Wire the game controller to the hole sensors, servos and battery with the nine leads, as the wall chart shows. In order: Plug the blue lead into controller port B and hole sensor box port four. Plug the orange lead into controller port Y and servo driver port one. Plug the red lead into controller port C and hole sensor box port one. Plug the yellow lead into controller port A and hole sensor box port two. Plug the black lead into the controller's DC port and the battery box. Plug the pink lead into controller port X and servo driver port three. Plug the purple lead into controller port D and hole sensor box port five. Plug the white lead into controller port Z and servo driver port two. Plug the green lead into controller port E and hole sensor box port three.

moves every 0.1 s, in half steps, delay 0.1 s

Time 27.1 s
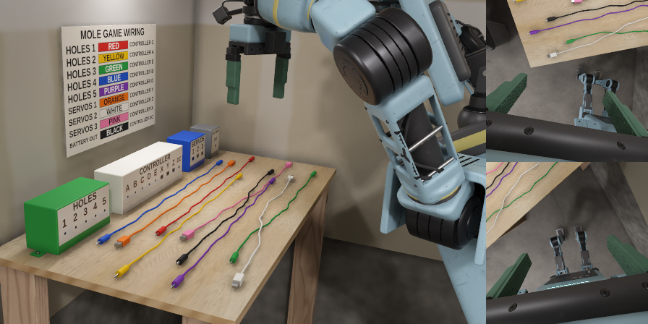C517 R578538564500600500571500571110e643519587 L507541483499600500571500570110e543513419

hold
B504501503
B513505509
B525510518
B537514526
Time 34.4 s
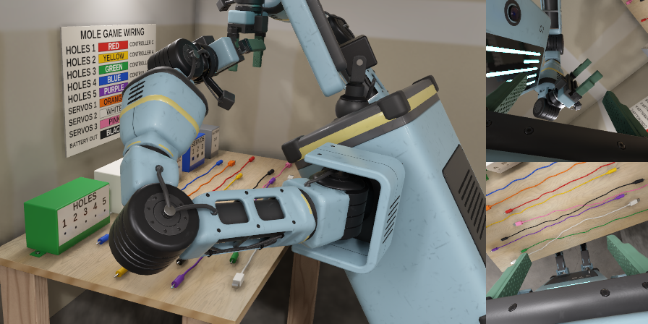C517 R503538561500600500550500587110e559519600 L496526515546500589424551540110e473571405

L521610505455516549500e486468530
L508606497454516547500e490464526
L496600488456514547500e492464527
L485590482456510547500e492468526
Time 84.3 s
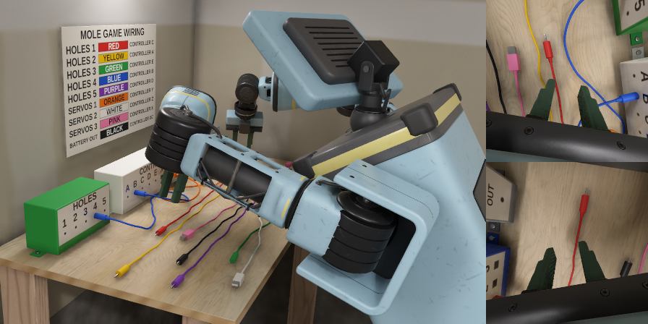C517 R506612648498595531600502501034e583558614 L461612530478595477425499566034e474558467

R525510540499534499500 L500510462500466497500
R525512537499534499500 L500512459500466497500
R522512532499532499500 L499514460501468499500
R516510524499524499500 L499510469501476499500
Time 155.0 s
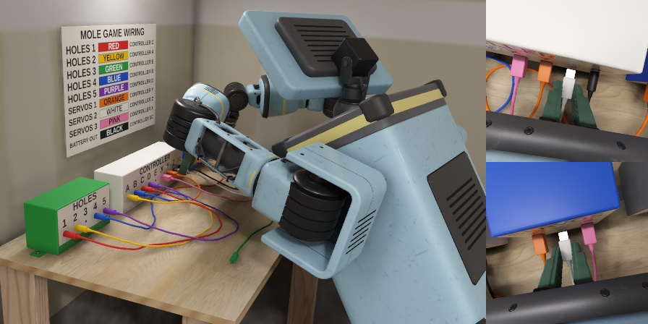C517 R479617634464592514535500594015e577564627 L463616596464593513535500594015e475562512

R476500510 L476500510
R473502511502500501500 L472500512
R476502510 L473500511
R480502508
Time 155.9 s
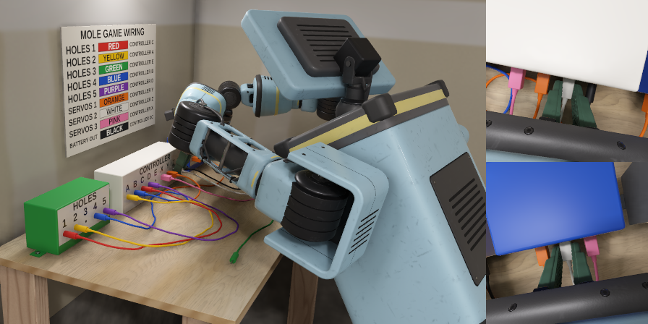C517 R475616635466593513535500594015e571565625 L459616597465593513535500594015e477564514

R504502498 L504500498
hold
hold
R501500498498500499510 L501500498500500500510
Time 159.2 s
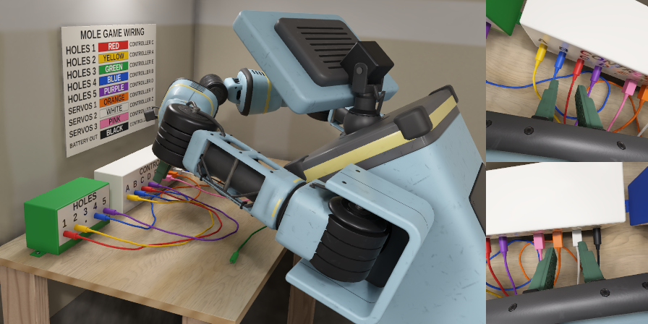C517 R463607592463592509524500597034e560559599 L452607550462592507519500598033e477557470

R559504525499528499500 L527504465501474499500
R567506531499534499500 L531506461501470499500
R572506529499536499500 L535506456500468497500
R574506529499536499500e560494521 L534504455500468497500
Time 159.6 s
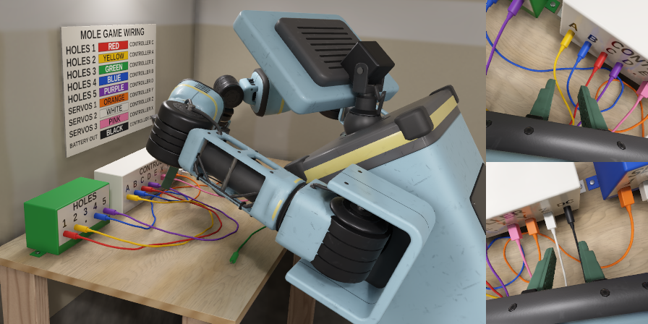C517 R476607597466593516545501589034e570559604 L458607542462593501499499600034e474555466

R574506529497536497500e556492517 L534504458501468499500
R573506530497536497500 L535506456501468499500
R573506530499536499500 L535506456500468497500
R574506529499536499500 L534506458501468496500
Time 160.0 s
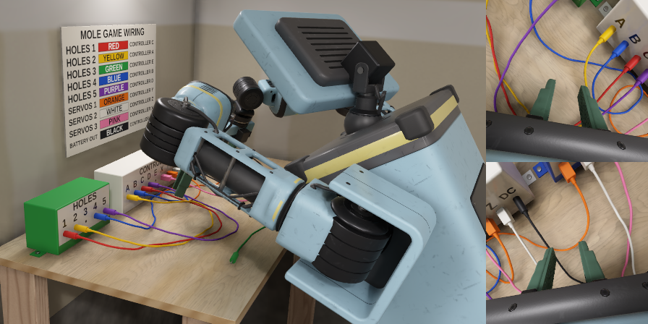C517 R493608604472593523568502573034e582558608 L466608533464593493475498597034e473553462

R574504529497536497500 L535506456501466496500
R574506529497536497500 L535506456500466497500
R574506529499536499500e555504505 L534504458500468497500
R574506529499536499500 L534504458501468499500
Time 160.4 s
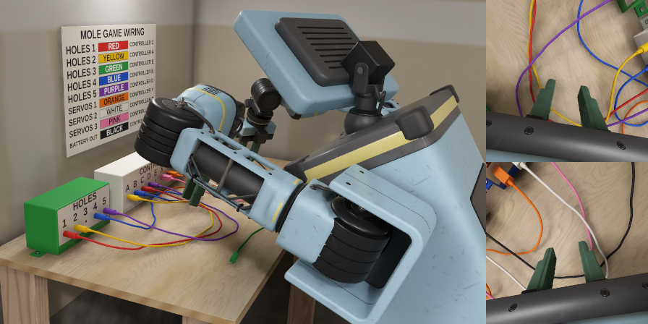C517 R509610610480594528585502552034e595561611 L474610524469594485451498587034e471553459

R573506528499536499500 L535506456501468499500
R573506528497536497500 L537506458500468497500
R576506527497538497500 L537506458500468497500e495492485
R576506527499536499500 L535506456500468497500
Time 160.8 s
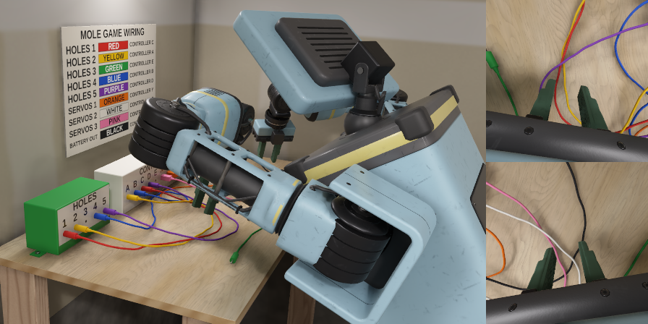C517 R526611617490595531596502526034e607563611 L482611514475594479432498573034e469552456

R576506527499536499500 L535504456500468497500
R574506526497536497500 L537504458500468497500
R573506528497536497500 L536506459501468499500
R572506526499536499500 L537508458503468497500
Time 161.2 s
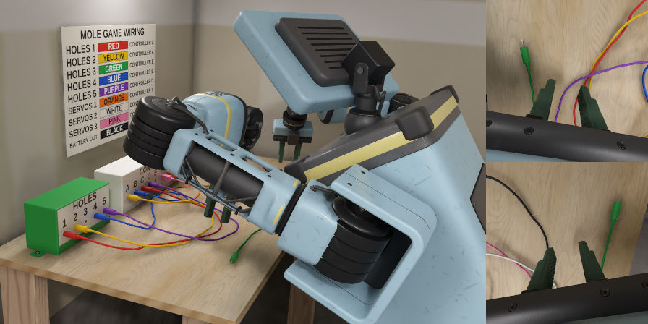C517 R542612623499595531600501499034e619568611 L491612505482595474416499554034e468551452

R570510525499536499500 L538510456501468496500
R564512522499536499500 L538512456500468497500
R557514521499532499500 L537514461500472497500e497492483
R541514514499524499500 L529512469500480497500e497494486
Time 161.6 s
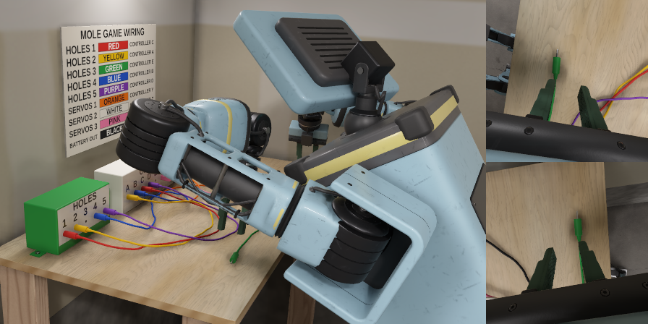C517 R557614628508596529596501472034e629573608 L499614496490595472405500533034e466551447

R526510508499516499500 L518506478500486500500
R513504504 L507504490500492500500
hold
hold
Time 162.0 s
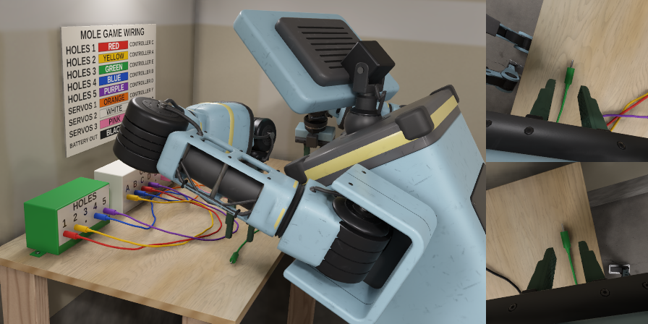C517 R562616630511596527593500462034e633575607 L502616492493595471403500524034e465550445

hold
hold
hold
R499500499
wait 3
R500508503500500500489 L500508497500500500489
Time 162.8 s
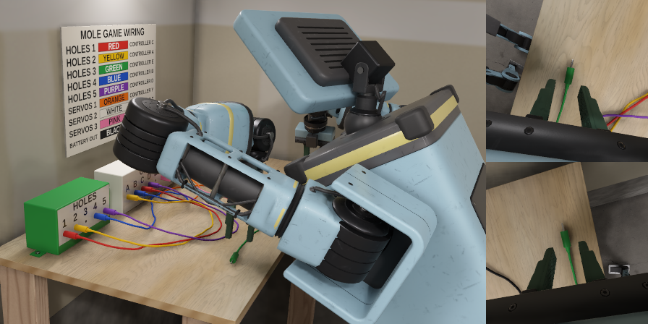C517 R562616630511596527593500463034e632575607 L502615492493595471403500524034e465550445

R500518506 L497516494
R502526507 L494524492
R502528507 L493530490503498500500
R503528508501500499500 L495530490
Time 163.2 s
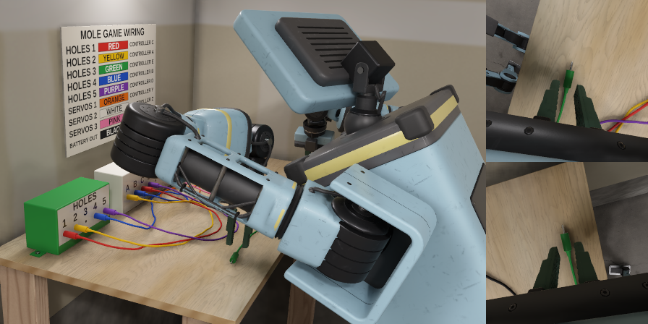C517 R562620631511596527593500463023e633575607 L502620491493596471403500524023e464552444

R503524508 L497524492500500500500
R503518506 L500518494
R502512504 L500512497
R500506500 L499506499
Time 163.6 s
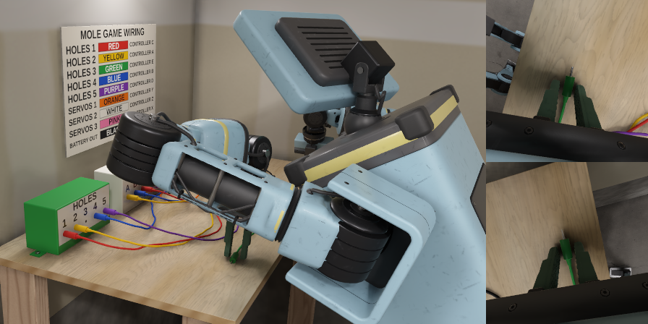C517 R563625632512595527593499463023e633576607 L501625489493596472403500523023e463555443

hold
hold
R500504500500500500477 L500502500500500500477
hold
hold
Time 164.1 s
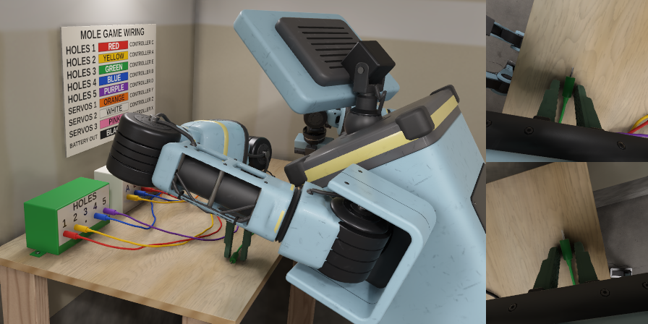C517 R562625632511595528593500463020e633576607 L501625489493596472403500523020e463556443

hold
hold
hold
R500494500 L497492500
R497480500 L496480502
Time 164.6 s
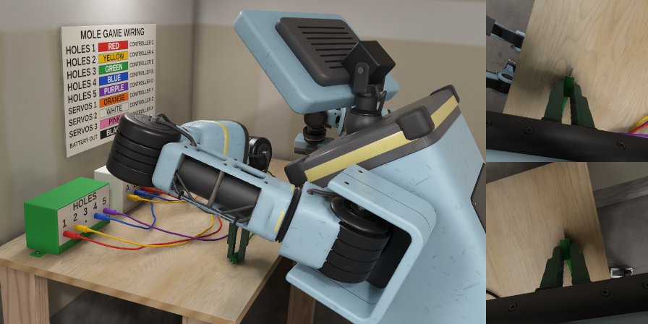C517 R563625632511595528593500463012e633576607 L501625489494596472403500523012e463556443

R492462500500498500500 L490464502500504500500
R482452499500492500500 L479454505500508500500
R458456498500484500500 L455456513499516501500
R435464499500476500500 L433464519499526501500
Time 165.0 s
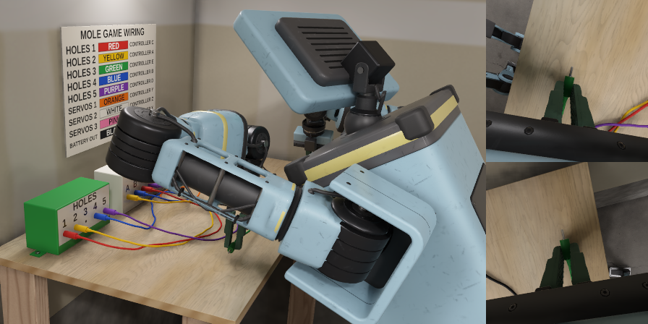C517 R561618632510595528594500465012e631575608 L499618490493596472403500526012e463553441

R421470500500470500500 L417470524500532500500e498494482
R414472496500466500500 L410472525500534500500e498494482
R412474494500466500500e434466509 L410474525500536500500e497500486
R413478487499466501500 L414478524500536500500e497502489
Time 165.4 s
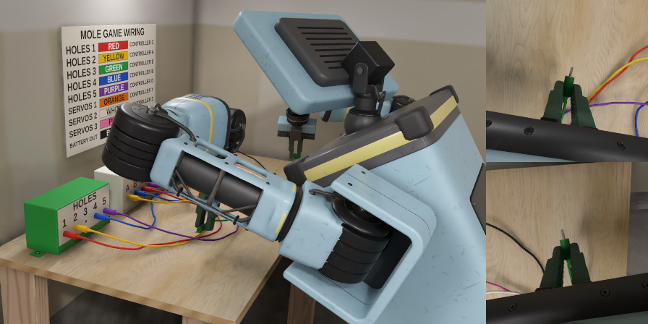C517 R544611632505595529599500486012e619569611 L482611494487596474412501547013e463551437

R416484473500466503500 L427486516500536500500
R420494460500466500500 L442492512501536501500
R423498447500466500500 L455498507501536501500
R423500439500466500500 L461502504500536500500
